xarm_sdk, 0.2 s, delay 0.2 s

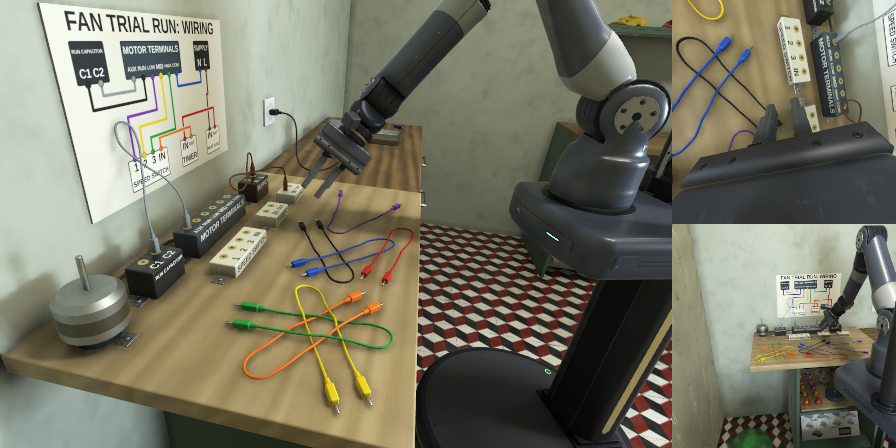R 603 -67 111, 59 25 -77, 81 -19 56, 22. Base. Camera 649 649 388, -12 -89 -44, -99 10 6
arm.set_servo_cartesian([603.4, -67.2, 111.0, 143.9, -18.5, 89.4])
arm.set_gripper_position(169)
base.move(0.0, 0.0, 0.0)

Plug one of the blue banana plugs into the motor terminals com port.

arm.set_servo_cartesian([578.7, 9.6, 94.8, 160.6, -35.7, 64.8])
